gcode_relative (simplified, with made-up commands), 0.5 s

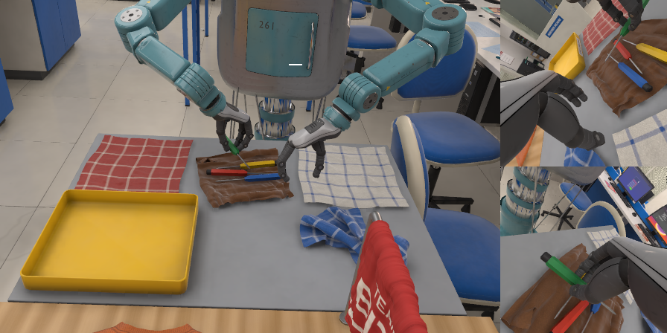R 447 -85 62, 0 0 -100, -55 83 0, 14, tips 16 32 125, 22 61 125, 4 61 126. L 567 93 82, 15 0 -99, -37 93 -6, 61, tips 15 -9 124, 21 -85 125, 4 -85 125. Base. Camera 1446 62 685, -82 -8 -56, -13 99 5

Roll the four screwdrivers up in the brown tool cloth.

T1 G91 G1 X1.0 Y-3.7 Z-1.8 A-0.1 B0.2 C20.4 S0.0
T2 G91 G1 X0.0 Y0.0 Z0.0 A0.0 B0.0 C0.0 S61.4
